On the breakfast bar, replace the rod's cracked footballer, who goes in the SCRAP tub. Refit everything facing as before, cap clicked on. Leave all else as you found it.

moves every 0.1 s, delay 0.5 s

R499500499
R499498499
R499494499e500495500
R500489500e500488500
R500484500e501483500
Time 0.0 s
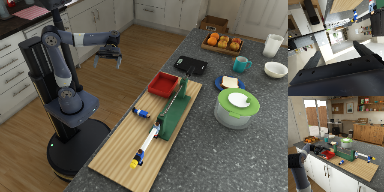C544 R453658473491519402600500491110e379632505

R499480499e500481500
R499475499e499480500
R499474499e499480500
R499478499e500480500
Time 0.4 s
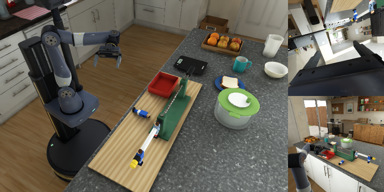C544 R453655473491519402600500491110e378630505

R499480499e500480500
R500482499e501480500
R500480500e501479500
R499479500e500479500
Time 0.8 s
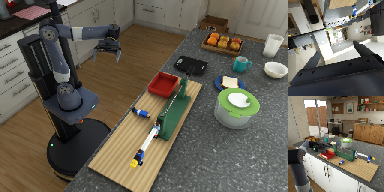C544 R453645473491519402600500491110e378621505

R499478499e500479500
R499480499e500480500
R500479499e500480500
R499481499e500480500
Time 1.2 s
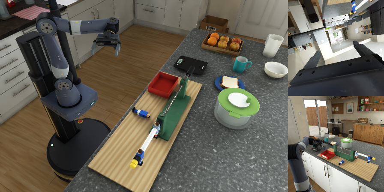C544 R453637473491519402600500491110e378612505

R499480499e500479500
R499480499e500479500
R500479499e500480500
R500479499e500480500
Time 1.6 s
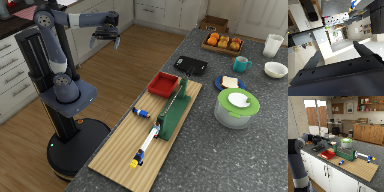C544 R453628473491519402600500491110e378603505

R499480500e500480500
R499480500e500480500
R499480499e500480500
R499481499e500479500
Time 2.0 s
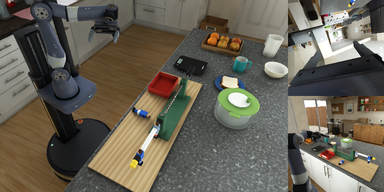C544 R453619473491519402600500491110e378594505

R499484499e501479500
R500489499e501484500
R500495499e501492500
hold
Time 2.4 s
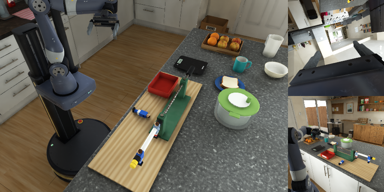C544 R453610473491519402600500491110e378585505

hold
hold
B505500500
B518500500
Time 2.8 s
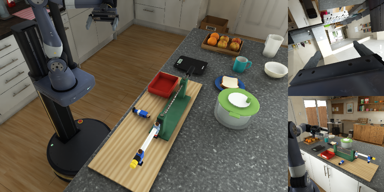C544 R453605473491519402600500491110e379579505

B534500500
R503501496 B546499500
B554499499
B556499499
B553500500
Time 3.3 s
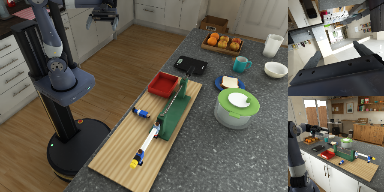C544 R455605472491519402600500491110e381579503

B545500500
B533500499
B519500499
hold
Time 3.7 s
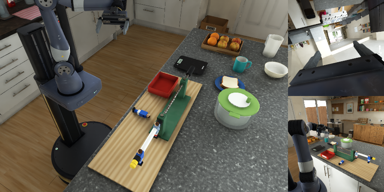C544 R471605460491519402600500491110e399579490

hold
hold
hold
hold
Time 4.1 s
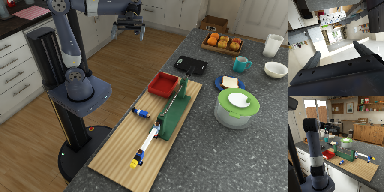C544 R487605449491519402600500491110e412579482

hold
hold
R494501492500503499500
R489503482501506498500
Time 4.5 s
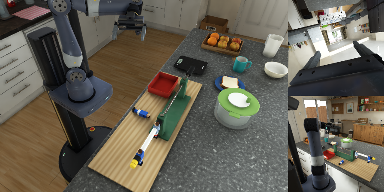C544 R486605450491519402600500491110e412579482

R484507471502510493500
R480512463504513486491
R479519457505517477500
R480524455506520469487
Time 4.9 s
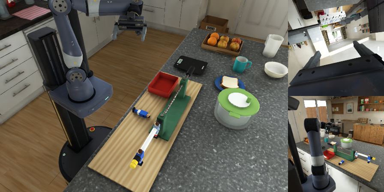C544 R486605448489519402599499489110e411579482

R484527458505521465500
R488528463503522464492
R493528467502523464500
R497527469502524463492
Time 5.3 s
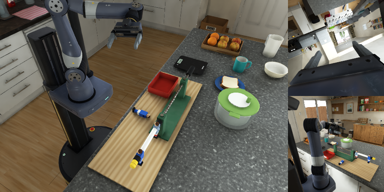C544 R477612430474531409591475465097e409579481

R501526471501525463500
R504526473501526465493
R506525473500527465500
R508525473500528465493
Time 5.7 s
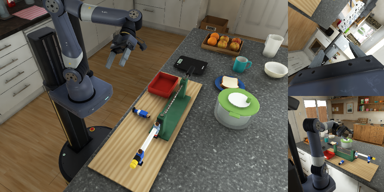C544 R473623416467549420557442441084e410579480

R511523473500528466500
R513522473499529467493
R515522472500531467500
R517521471500531467492
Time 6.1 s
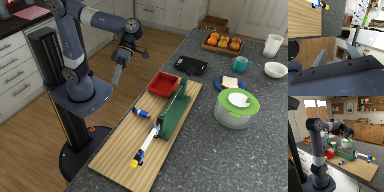C544 R475636402471570435485430431065e416579477

R518521469501532468500
R518521469501532469500
R519522466502533469497
R519523464503533470500
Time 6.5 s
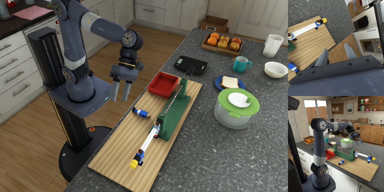C544 R480645392481582445432449447055e422580471

R518527461504534472500
R515532461505532475500
R508536466505525483500
R502537474505517491500
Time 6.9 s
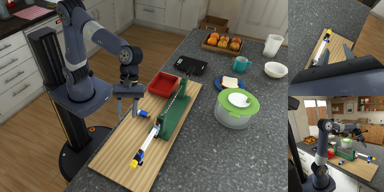C544 R489654378496589454401491490044e430583461

R498532485504509497500
R495523493503503501500
R496511499
hold
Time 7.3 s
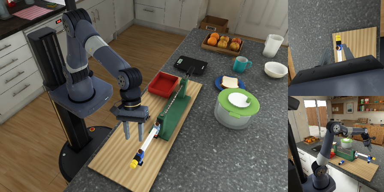C544 R495668362508591460410524536044e437590447

hold
hold
hold
hold
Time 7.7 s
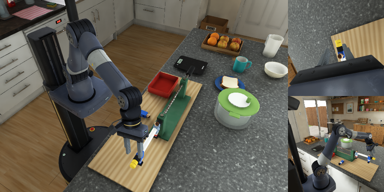C544 R494679357506593464414523545044e441595440

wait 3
R498506499
R497513497
R496519495
R496520494
R497519494
R499515495
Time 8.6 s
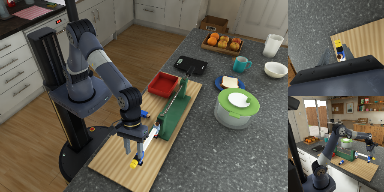C544 R494679357506593464414523545044e441595440

R500510496
R500507497
hold
hold
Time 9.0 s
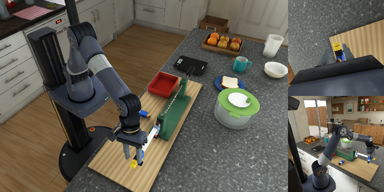C544 R493688355506593464414523545044e442597437

R499499501500500500460
R499499501500500500460
R499499500500500500460
R499499500500500500465
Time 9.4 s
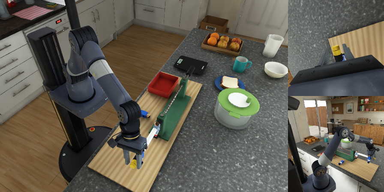C544 R493692353506593464414523545044e443599435

hold
hold
hold
hold
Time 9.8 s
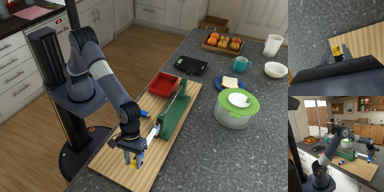C544 R493692353506593464414523545031e443599435

R499502500
R498504498
R493502489
R488500480
R491499484
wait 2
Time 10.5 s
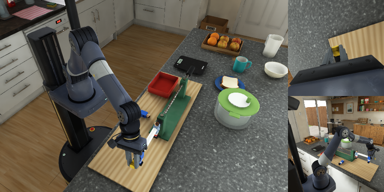C544 R493692353506593464414523545023e443599435

hold
R493501497501493502500
R485505496501485506500
R477512502502473510500
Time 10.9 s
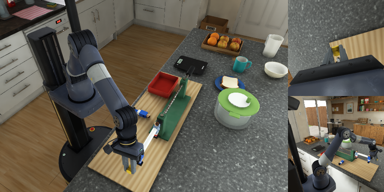C544 R490692347506593464414523545023e443601432

R472518513503464513500
R468528522502467512500
R467536528501475510500
R473541525501487506500
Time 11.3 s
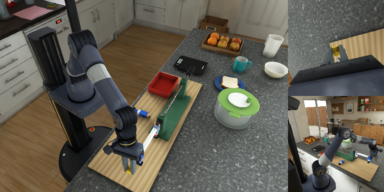C544 R488693346506593465410520539023e441601431

R482539518
R491531510
R497520504500500500500
R500511501
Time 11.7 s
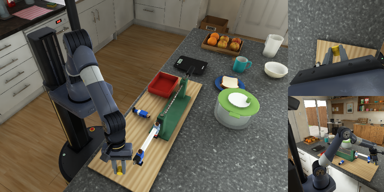C544 R476703352505595470400503494023e437599431

R500506501
hold
R499501501500500500525
hold
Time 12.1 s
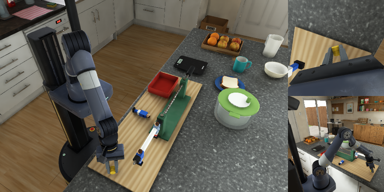C544 R469718359504596471401500487023e438602428

hold
hold
hold
hold
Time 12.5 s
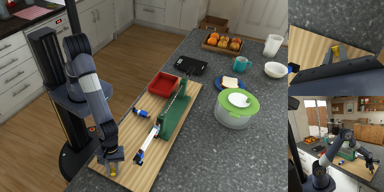C544 R470720359504595470401500487023e438602427

hold
hold
R499490504500501499500
R499480507500503498500
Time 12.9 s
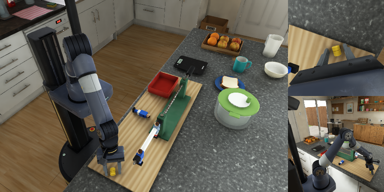C544 R469721359504596471401500487048e438602427

R500467512499508497500
R502459515499512496500
R506455515499515494500
R511457512499516494500
R517459508499517494500
R522462505499517493500
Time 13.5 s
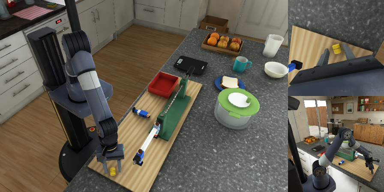C544 R469715361504595470400502491048e436597433

R527466501499517493500
R531471496499516494500
R534481490499514495500
R533491487500512495500
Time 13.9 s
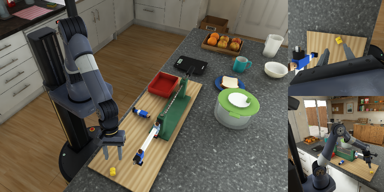C544 R473696367505594468401510513048e432590444

R524503487500507497500
R512511490
R505509494
hold
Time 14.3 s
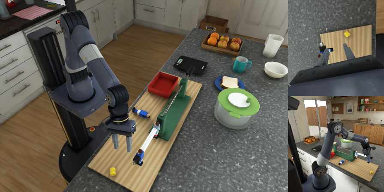C544 R486682366506593465409519537048e436590446

hold
hold
R499506498
R499512496
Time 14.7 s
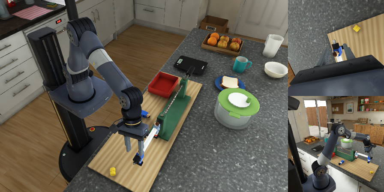C544 R495684361505593464414522545048e442595441

R500515495
R500514495
R500511496
R500507497
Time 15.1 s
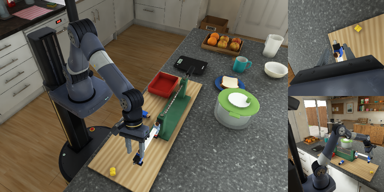C544 R495685361506593464413523545048e442595441

R499503499
hold
hold
R499500500500500500460
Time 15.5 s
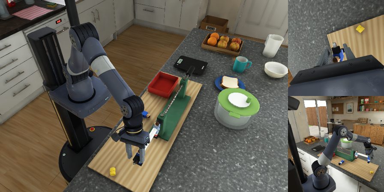C544 R496691359506593464413522545048e444598438

R499500500500500500460
R499499501500500500460
R499499501500500500464
hold
hold
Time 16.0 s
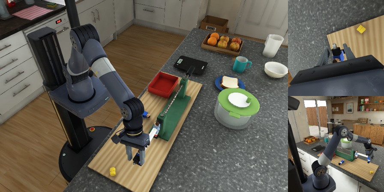C544 R496692358506593464413523545048e444598437

hold
hold
R495499492
R490499483
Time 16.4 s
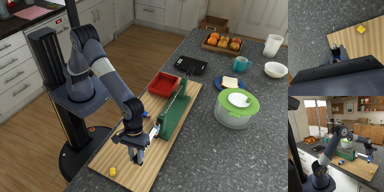C544 R496692358506593464413522545027e444598437

R488499479
R487499480
R485501481500498500500
R482501484500495501500
R480504496500490504500
R479508509501486506500
